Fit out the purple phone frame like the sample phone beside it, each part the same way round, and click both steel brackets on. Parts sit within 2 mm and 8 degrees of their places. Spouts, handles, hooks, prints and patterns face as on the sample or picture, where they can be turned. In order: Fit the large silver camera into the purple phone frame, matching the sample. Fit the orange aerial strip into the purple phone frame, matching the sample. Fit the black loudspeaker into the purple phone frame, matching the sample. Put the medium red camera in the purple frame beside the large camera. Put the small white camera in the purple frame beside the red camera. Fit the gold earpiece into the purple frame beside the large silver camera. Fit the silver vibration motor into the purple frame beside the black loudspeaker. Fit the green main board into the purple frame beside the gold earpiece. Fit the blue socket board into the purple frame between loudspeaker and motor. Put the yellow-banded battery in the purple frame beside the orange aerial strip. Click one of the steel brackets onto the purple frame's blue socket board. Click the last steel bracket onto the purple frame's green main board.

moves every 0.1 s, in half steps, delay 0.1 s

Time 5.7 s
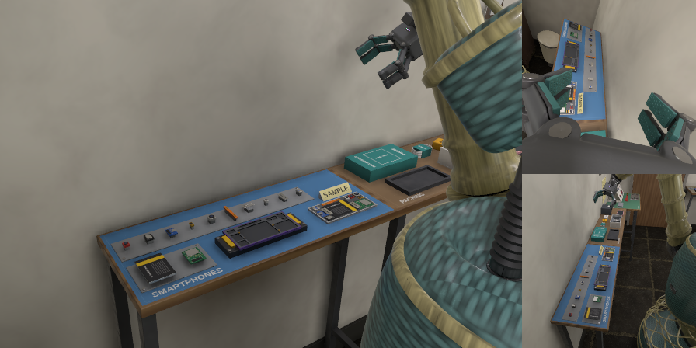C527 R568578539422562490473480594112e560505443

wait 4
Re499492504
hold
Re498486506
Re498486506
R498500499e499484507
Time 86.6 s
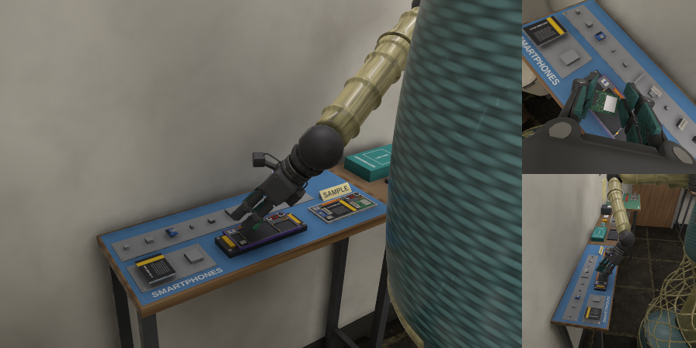C527 R499641475443578526541500591045e602542541

R540500522501536498500
R540500522500536500500
R540502522500536500500
R540506522501536498500
R537510519501534498500
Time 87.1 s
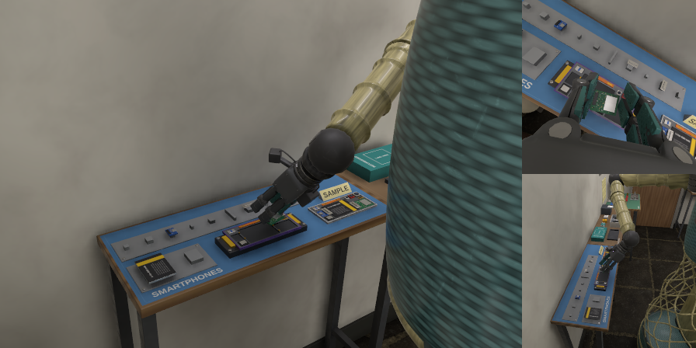C527 R511642481456579543569500572045e607547540

R534514516500530500500
R526518512500524500500
R516518509501516498500
R507516504501508498500
R502510501
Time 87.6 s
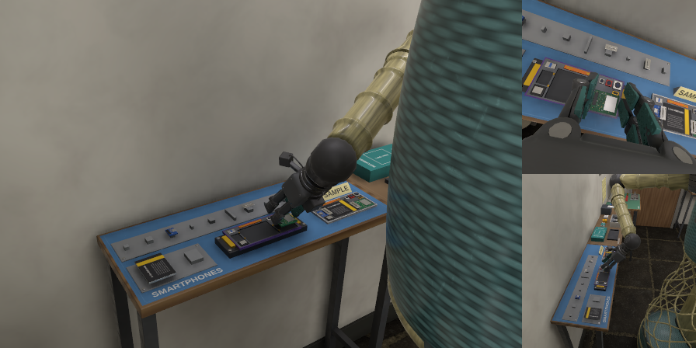C527 R518646485467579552584499555045e607551539

R500506500
hold
hold
hold
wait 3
R500502500
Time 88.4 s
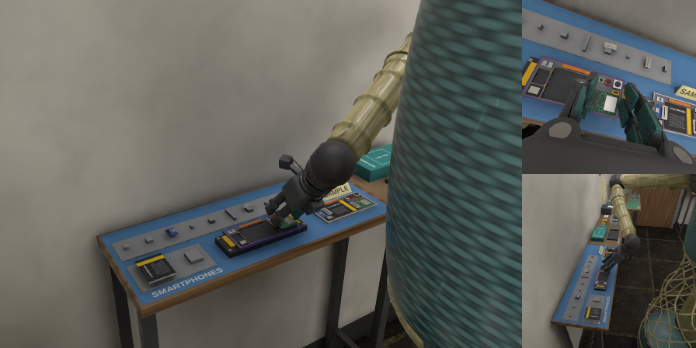C527 R518647485467579552584499555045e607552539

hold
R500504497
R500506497
R500506500
R500504500
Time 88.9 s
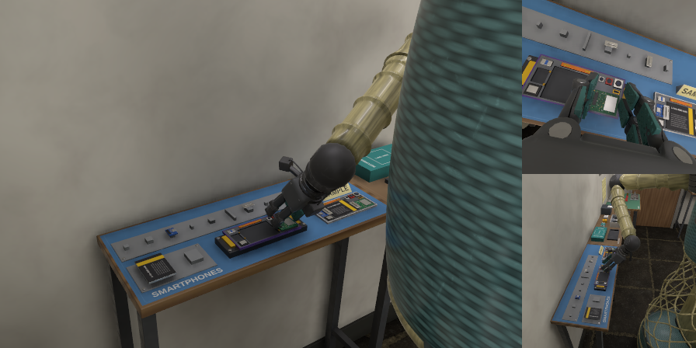C527 R518648485467579552584499555045e607553539

hold
R498502499
hold
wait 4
R500500500500500500510
R500500500500500500505
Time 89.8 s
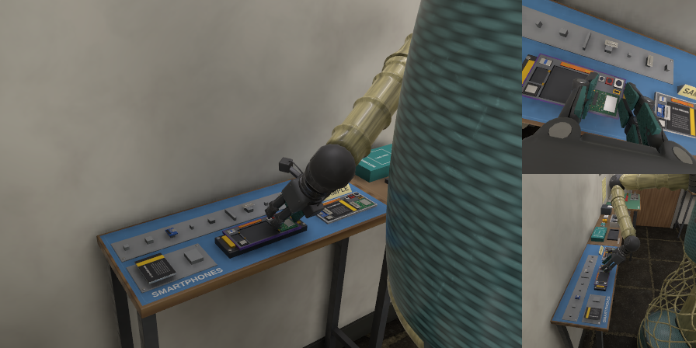C527 R518649485467579552584499555045e607553539

hold
hold
R498496499
R498492499
R500484497
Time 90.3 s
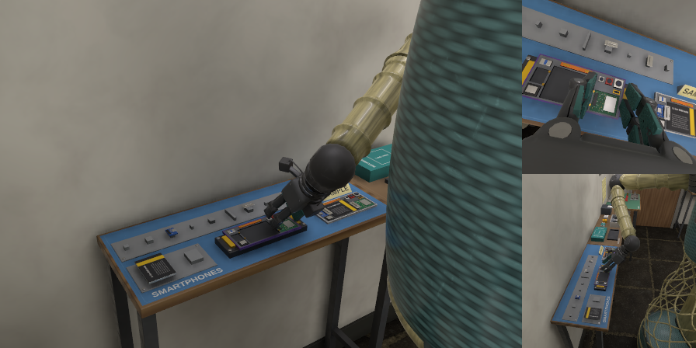C527 R518648485467579552584499555050e607553539

R500476500
R490472499498500499483
R474472499497500497500
R449478498495500496500
R422490495491500495500
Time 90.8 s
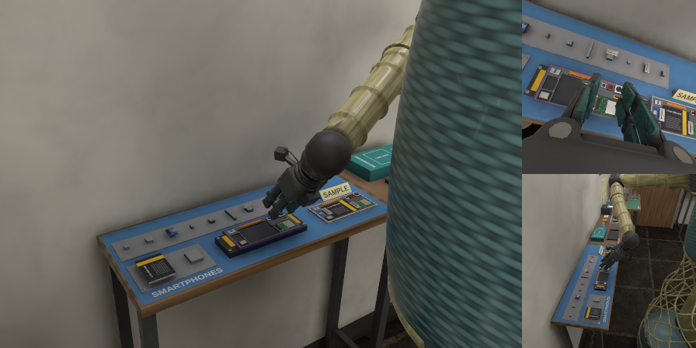C527 R514642485468580551584499555033e606550539

R405496493488500492500
R396498494487500491500
R391498494487500491500e416498490
R391500494485500492500
R392502493485500492500
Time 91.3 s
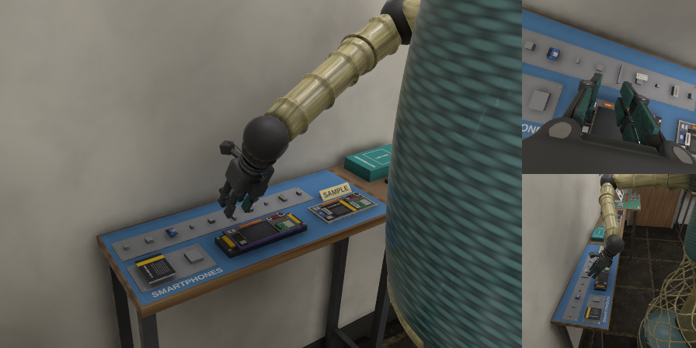C527 R487642483475587542584498555033e584548538

R392506493485500492500
R395512493487500494500
R399518494488500492500
R417522494490498494500
R442524497493498496500
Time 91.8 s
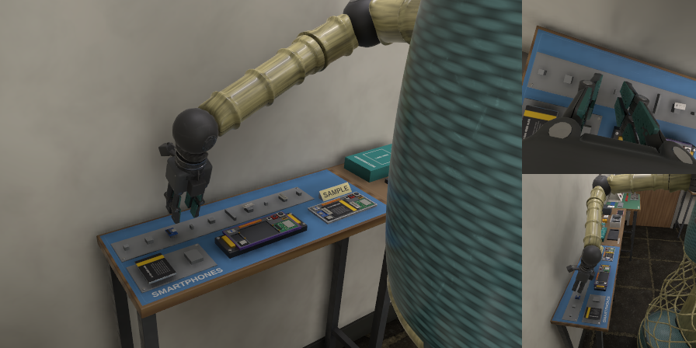C527 R458645482482594530584498554033e561548532

R469520499e481520488
R487514499499500502500
R498510499
R500504500
hold
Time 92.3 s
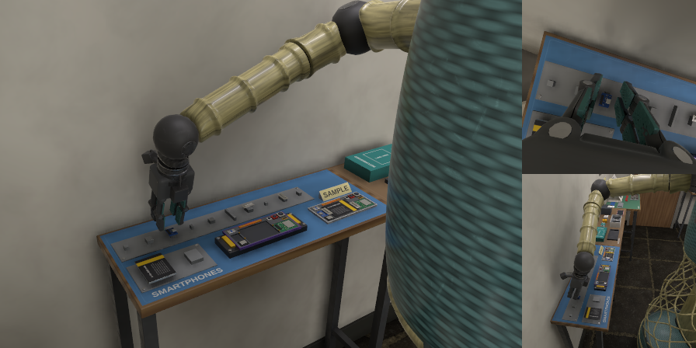C527 R452649481483595528584499555033e555552528

R500500500
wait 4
R500504500500500500495
R500508500
R500510500
R500510500
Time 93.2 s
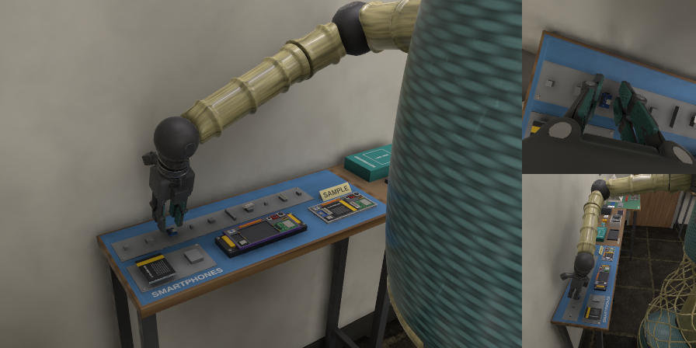C527 R452650481483594528584499555028e555552528

R500508500
R500506500
hold
hold
R500500497500500500488
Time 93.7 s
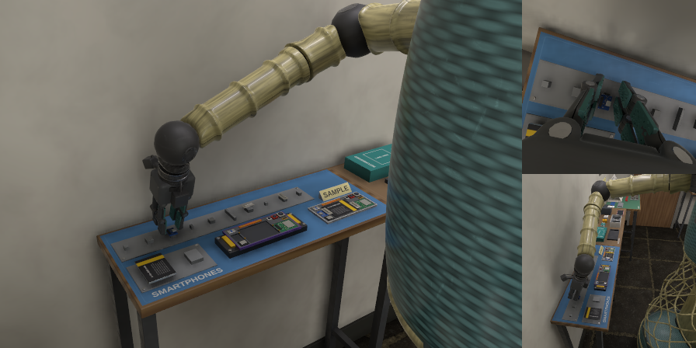C527 R452653482483594528584499555028e555553528

hold
R500500500
hold
hold
R500500500500500500495
hold
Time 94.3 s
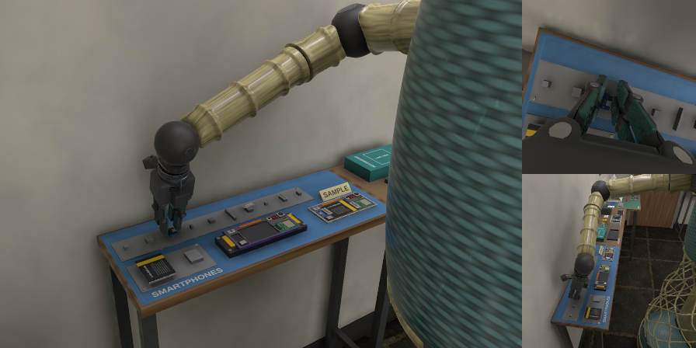C527 R452653482483594528584499555019e555553528

hold
R500494500
R501486498
R500476497
R500470500
R501468498500494500500
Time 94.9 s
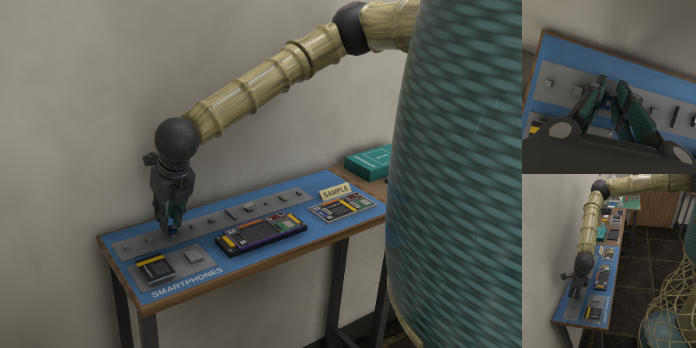C527 R452650481483594528584499555019e555552529

R503470497500488500500
R507478495500480497500
R510488495500472497500
R510494495498466499500
R511498494497464500500
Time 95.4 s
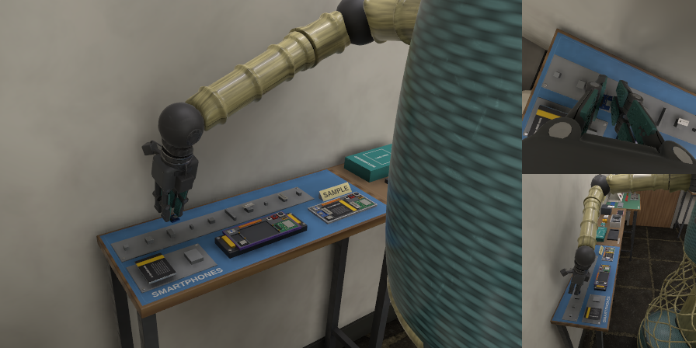C527 R454643481480595525575498566019e558546531

R511502494497464497500e523492510
R511502491498462496500e517492507
R509500492497464495500e519488509
R511498494497464495500
R512500492497464495500
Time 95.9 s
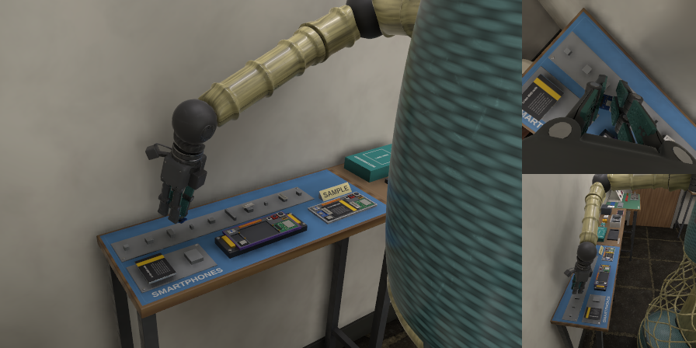C527 R456643479475596515548499588019e563543533

R512502492497464495500
R512502492497464495500
R512500492500464494500
R514500491500464494500
R514500491500464494500
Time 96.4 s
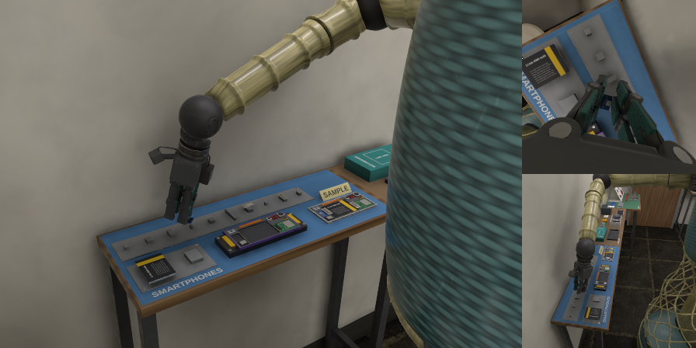C527 R460644477477597504515499599019e565539535

R514500491500464494500e502490501
R514500491501464493500e502494501
R514500491500464494500
R516500490501464496500
R516502490501464496500
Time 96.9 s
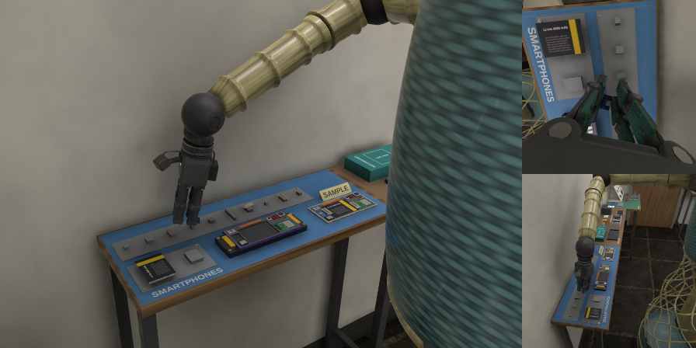C527 R464644475481598497480499598019e566536535

R516500490500464497500
R516500490500462497500
R518500492501464498500
R518500492500464500500
R519500490500464500500
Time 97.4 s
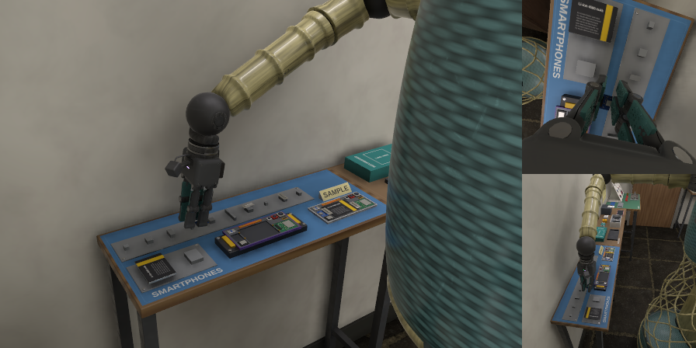C527 R468644472486599492448500585019e567533536

R519500490500464500500e514502505
R519498493499464502500e513500503
R519498493496464502500e513496503
R521498494496464502500e513494503
R521498494496464502500e513496503
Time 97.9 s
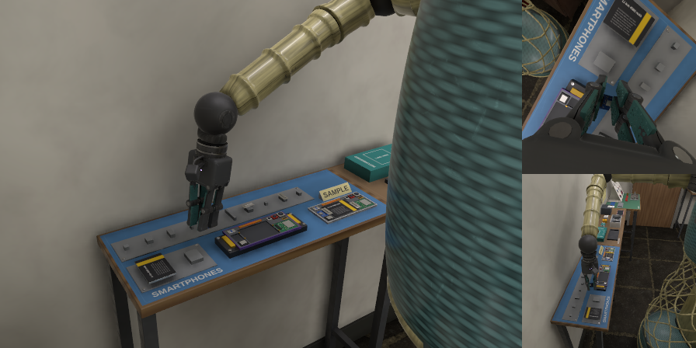C527 R474644470488598486422500562019e570531537

R521500494496464502500e517502505
R520498496496464502500e516506503
R520500496494464500500e513502503
R520500496493464502500
R520498496493464502500
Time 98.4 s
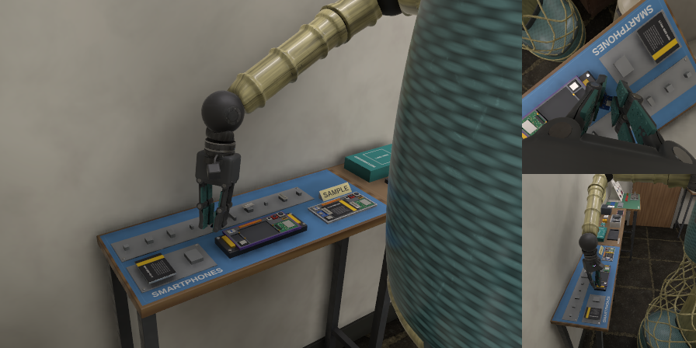C527 R480644469493597478405500532019e574532538

R521498497494464500500
R521498497494462500500
R520498499494462500500
R520500499496464499500
R520500499494464498500
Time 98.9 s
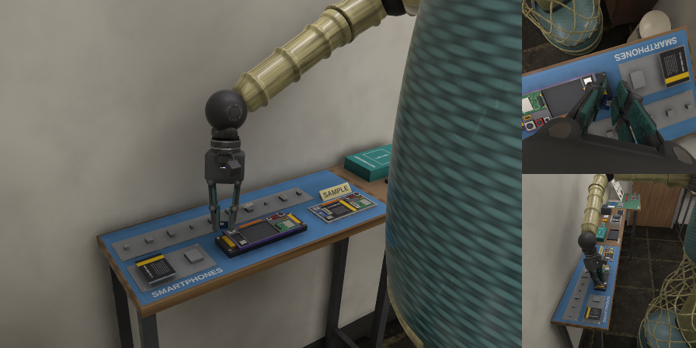C527 R486643468501595470400500494019e577532538

R520500496494464498500
R518500497497464497500
R520502499498464499500
R518506500498466499500e496506499
R517512499498468499500e490512496
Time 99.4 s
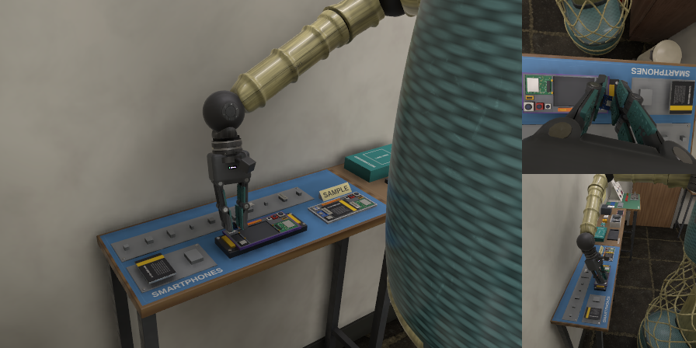C527 R491643468512594469407500464019e576532538

R513516498501476498500
R507518498501484498500
R503514500500492500500
R503510500
R500504500
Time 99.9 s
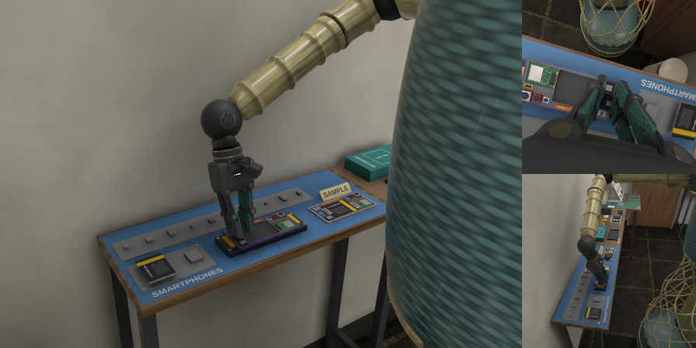C527 R494647468519594472416501446019e573534537

R500502500
hold
hold
hold
hold
hold
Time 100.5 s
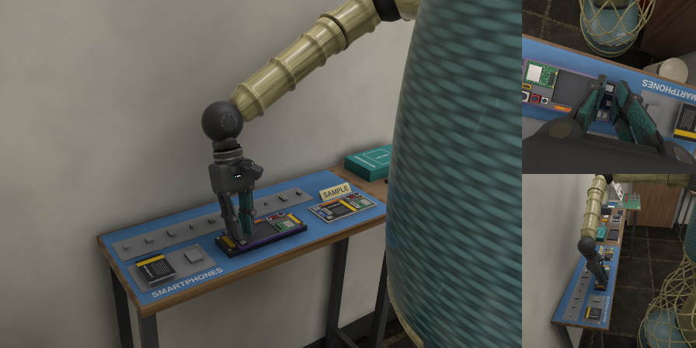C527 R494648468519594472416501446019e574535537

R498502499500498500500
R500502497
R500504497
R501506498
R500506500
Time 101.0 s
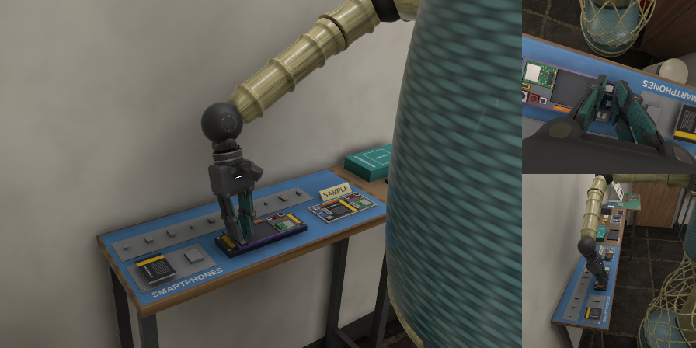C527 R494649468519594472416500446019e573535537

R500504500
hold
R500502497
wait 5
R500500500500500500510
R500500500500500500505
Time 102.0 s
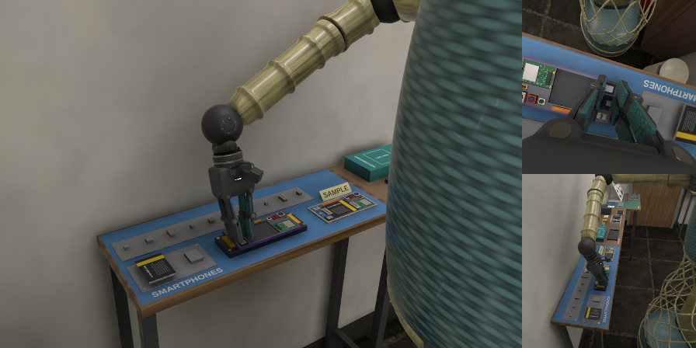C527 R494650468519594472416500446019e573535537

hold
hold
R500498500
R500492500
R500484497
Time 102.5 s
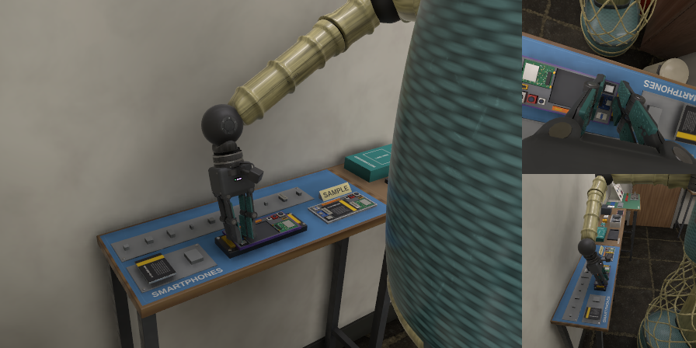C527 R494650468519594472416500446024e573535537

R500478497
R497478497500502500540
R491480495498508499540
R482486490497516497540
R473492485494524498540
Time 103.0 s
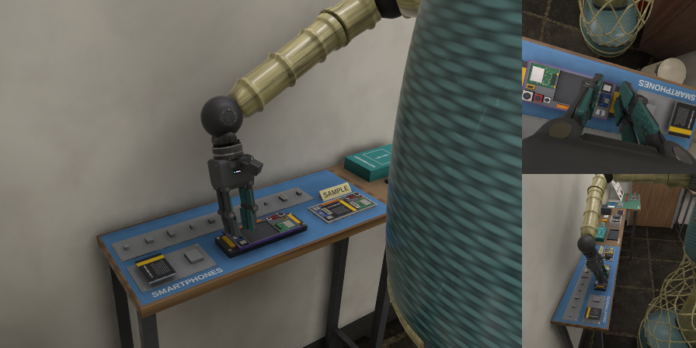C527 R493645467518594471415501448040e574533537

R466496481494532498524
R464498477493534496500
R463498478491536498500
R463498478492536501500
R463498478492534501500
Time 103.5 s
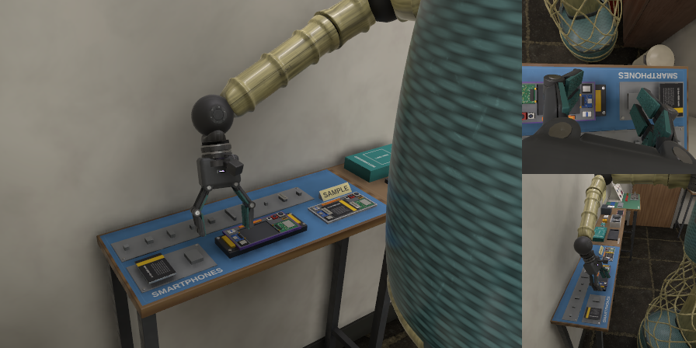C527 R484644462511591461403501475088e571535537

R465498480492534501500
R463498481492536501500e501518498
R463498481493536502500e501516498
R463498481493536502500
R463498481492536503500
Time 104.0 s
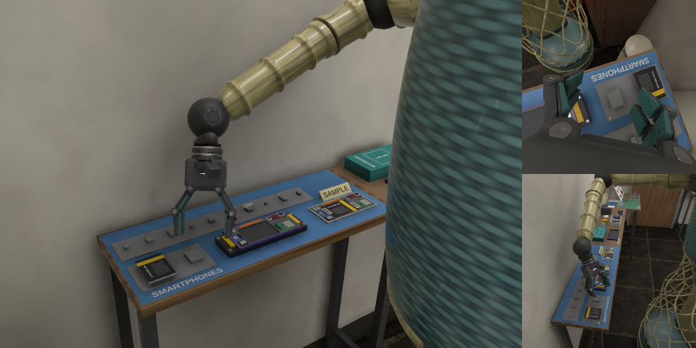C527 R474643457497588453400501508088e570539536

R465500482492536503500
R466498481492536503500
R466498481492536503500
R465498482493536505500
R465498482493536505500
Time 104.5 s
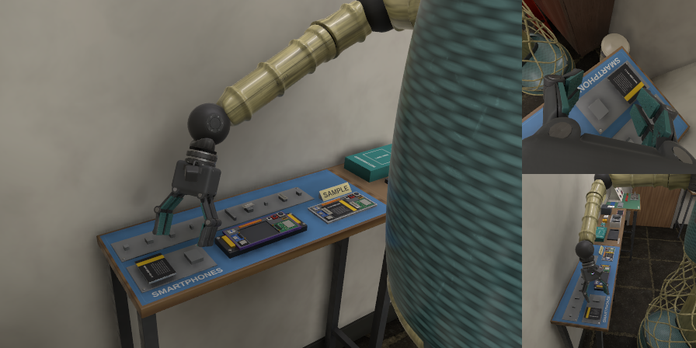C527 R464643452479585451409501541088e569540535

R466498481493534505500
R468502482495536506500
R466504484495536506500e484508494
R468508482495534506500e494530495
R472516483495532506500
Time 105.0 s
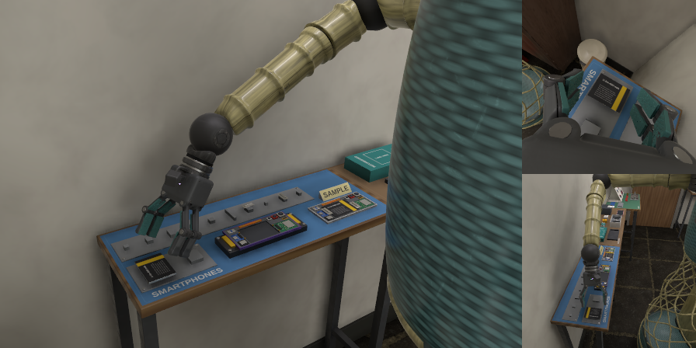C527 R455643447459581457428500569088e564540534

R475520486496528505500
R481522491497522503500
R488518495499512504500
R496514499500506503500
R500510500
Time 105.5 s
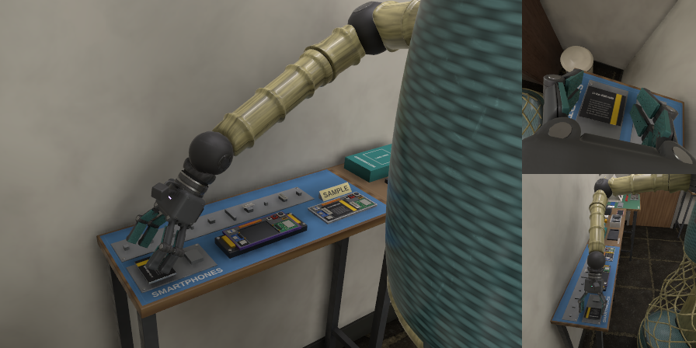C527 R449649444448578465445500583088e565554532

R500504500
hold
hold
hold
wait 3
R500504500
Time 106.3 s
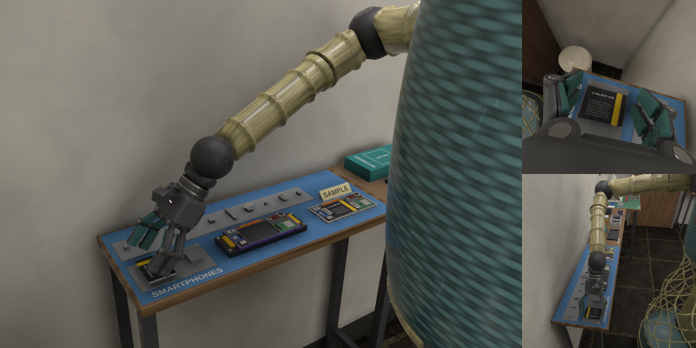C527 R449650444447578466445500584088e565555532

R500506500
R501508498
R501510498
R500508500
R500506500
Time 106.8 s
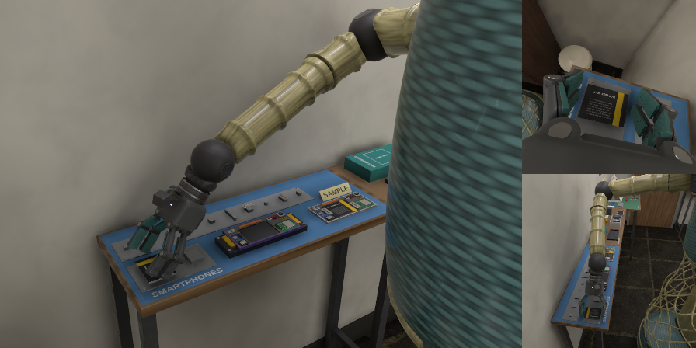C527 R449652444447578465445500584088e565556532

hold
hold
R498500499500500500486
hold
R500500500
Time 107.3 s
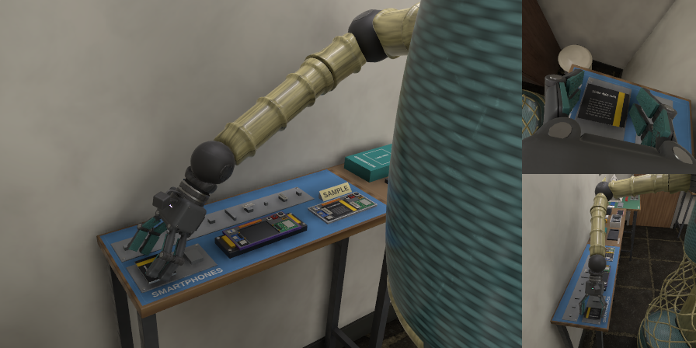C527 R449652444447578465445500584079e565557531

hold
hold
R500500500500500500495
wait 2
R500492500
R500486500
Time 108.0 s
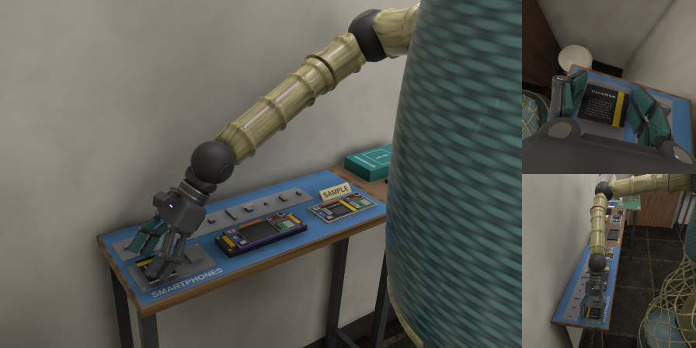C527 R449652444448578465445500584077e565556531

R498476499
R501470498
R506466502500504500500
R513468509500512500500
R524478515500520500500
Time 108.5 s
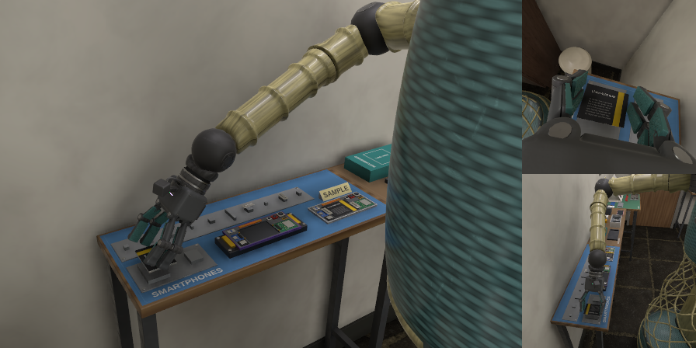C527 R450645445447578467447500585077e567553533

R533486521500528500500
R537492525500534500500
R539498526502536501500e565554499
R540500527502536501500e562552496
R540500527499536502500
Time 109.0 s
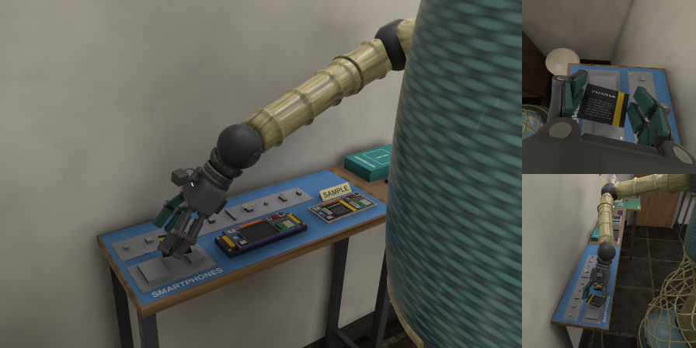C527 R459642451440578484474500596077e581562534

R540502527499536502500
R540502527500536500500
R540500527500536500500
R540500527502538501500
R541500526502538501500
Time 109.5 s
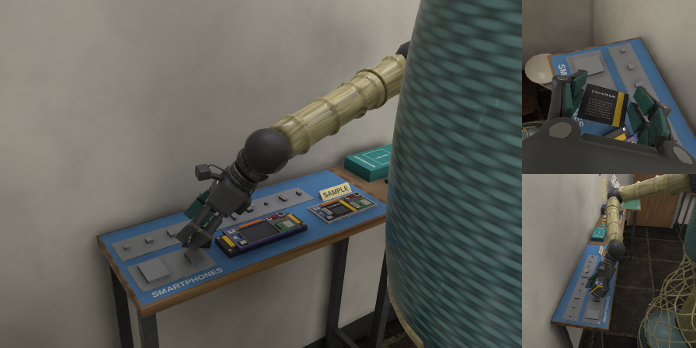C527 R471642459437578504508501600077e595571533

R543500524501536498500e529528491
R541500526501536498500
R541502526500536500500
R540502527500536500500
R541500526501536498500
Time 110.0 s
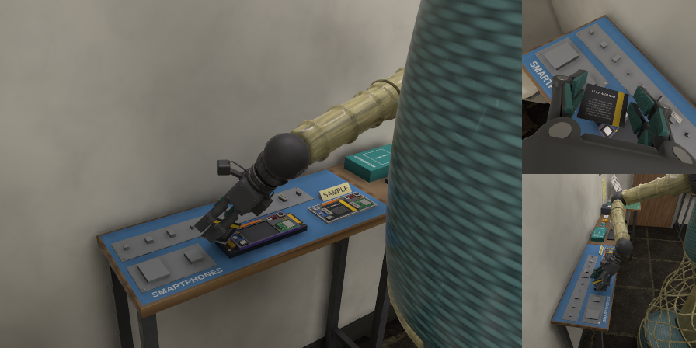C527 R482642467442578526541500591077e603578531

R544500525501536498500
R544502525501536498500
R543504527501536498500
R541506526500536500500e513522488
R541512523500534500500
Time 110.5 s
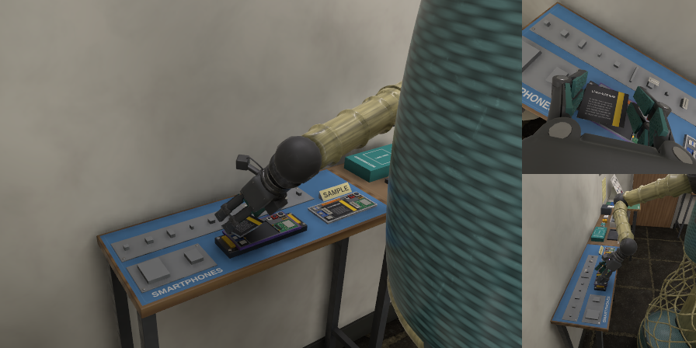C527 R494642474455578544569500572077e608581529

R538518520501532498500
R528520517501524498500
R518520510500516500500
R509516505498508499500
R503512500
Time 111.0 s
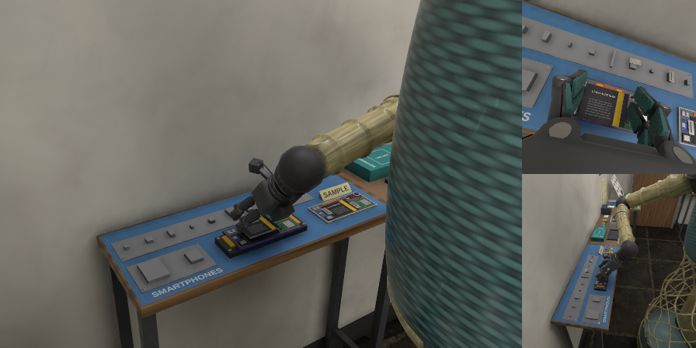C527 R502647479466578553584500555077e611586527

R498506499
R498504499
hold
hold
hold
hold
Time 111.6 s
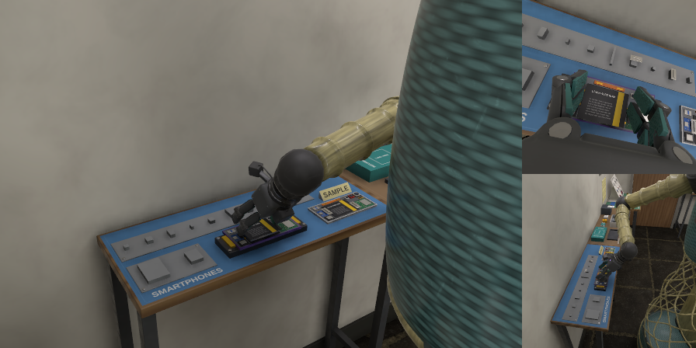C527 R502649479466578553584499554077e611586527

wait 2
R502500501
R502502501
R500504500
hold
R500502497
hold
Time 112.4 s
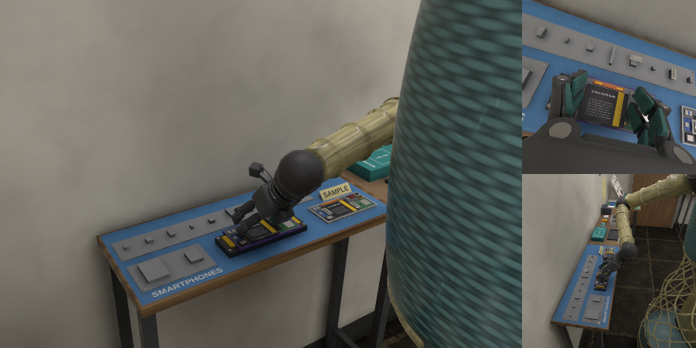C527 R502649479466578553584499554077e611586527

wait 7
R500502500
hold
hold
R499502502
hold
hold
R499502502502502501510
R500502503502502501505
R500502500500500500500
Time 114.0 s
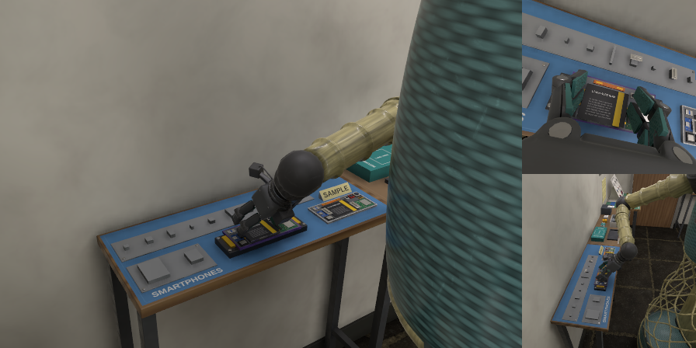C527 R502649479466578553584500554079e611586526

hold
hold
R500494500
R500488500
R500480500
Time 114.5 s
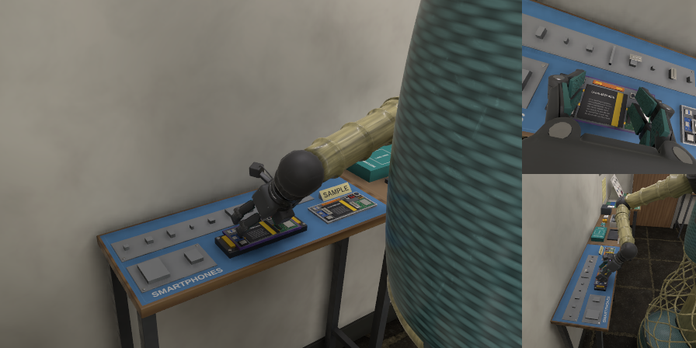C527 R502648479466578553584500554082e611586527

R499474502500500500460
R495474517500498500460
R491478537500498500463
R487488566501496498500e529470512
R482498588501494498500
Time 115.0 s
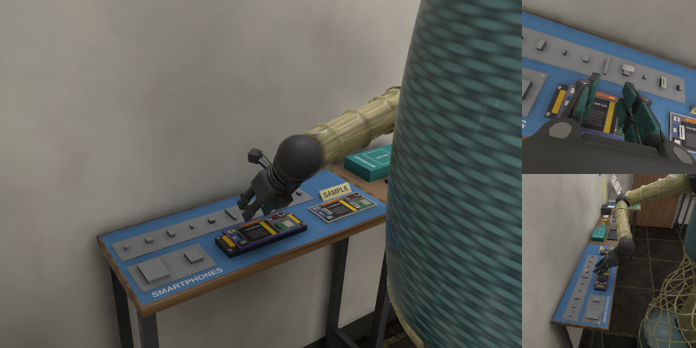C527 R500643488466578553583499555040e614580529

R480510599500492500500
R481514598500492500500
R485518575
R490518547500496500500
R496516523
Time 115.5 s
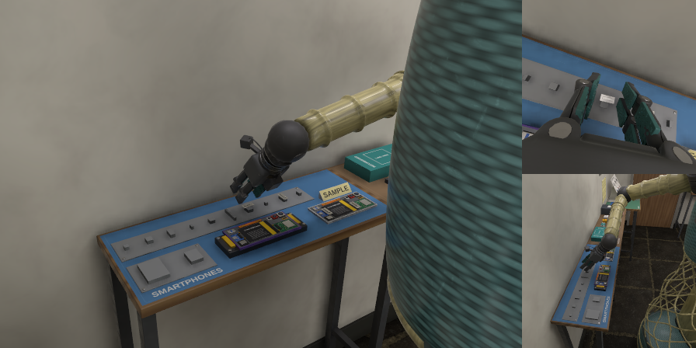C527 R496647509464578551580499559040e620573532

R499510507
R500506500
R498504499
hold
hold
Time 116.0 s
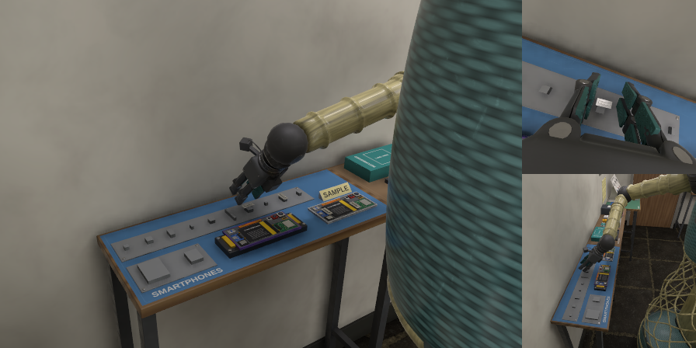C527 R496649511463578551580499560040e621572532

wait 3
R500502500500500500486
R500504500
R501508498
R501508498e504510495
R500506500
